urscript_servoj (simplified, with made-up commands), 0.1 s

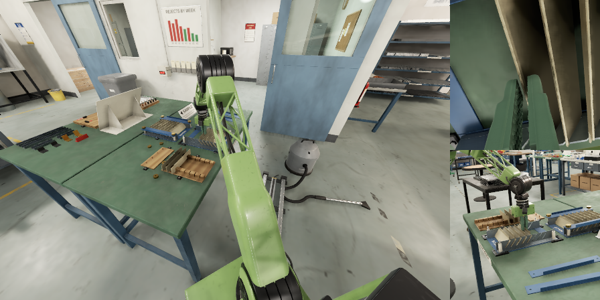R joints 9 46 81 0 53 38, 973 -138 38, 0 0 -100, -73 -69 0, 8. Torso joints 542. Base. Camera 18 156 628, 72 -35 -60, -44 -90 0
servoj([0.1495, 0.8018, 1.4130, -0.0035, 0.9290, 0.6667])
rq_move(235)
set_torso([0.542])
set_base([0.000, 0.000, 0.0000])

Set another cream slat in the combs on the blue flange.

servoj([0.1497, 0.8023, 1.4120, -0.0039, 0.9303, 0.6665])
rq_move(223)
